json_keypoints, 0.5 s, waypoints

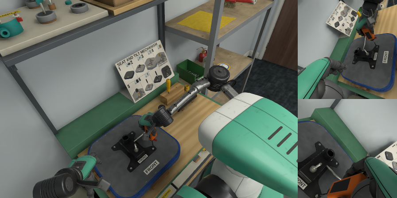R 442 14 259, 3 -15 -99, 99 13 1, 35, tips 16 17 124, 20 68 125, 5 68 125, -12 68 120, -28 86 110. L 342 338 419, 1 0 -100, -70 71 -1, 96, tips 15 12 123, 21 -106 124, 4 -106 125, -13 -107 122, -28 -104 102. Base. Camera -8 368 1027, 55 -46 -69, -69 -72 -8
{"right": {"points": [438.8, 32.2, 377.3, 414.9, 10.0, 258.6, 469.7, 17.3, 259.1], "thumb": [15.8, 17.5, 124.1], "index": [20.4, 67.6, 125.2], "middle": [4.7, 68.0, 124.5], "ring": [-11.6, 68.2, 120.1], "little": [-27.7, 86.2, 110.1]}, "left": {"points": [340.6, 338.8, 538.5, 301.1, 379.6, 418.0, 382.6, 297.1, 419.1], "thumb": [15.1, 12.0, 123.1], "index": [21.1, -105.7, 124.2], "middle": [4.0, -106.2, 125.3], "ring": [-12.5, -106.9, 121.5], "little": [-28.1, -104.4, 102.2]}, "base": [0.0, 0.0, 0.000]}

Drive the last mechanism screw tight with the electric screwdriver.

{"right": {"points": [448.5, 30.8, 385.9, 430.4, 10.2, 267.4, 470.0, 14.8, 267.2], "thumb": [18.9, 66.1, 103.1], "index": [19.5, 42.5, 115.5], "middle": [4.8, 53.4, 119.0], "ring": [-11.4, 61.8, 118.9], "little": [-28.0, 87.6, 109.4]}, "left": {"points": [342.0, 338.7, 538.1, 302.3, 379.5, 417.6, 383.8, 297.0, 418.7]}, "base": [0.1, 0.1, 0.000]}
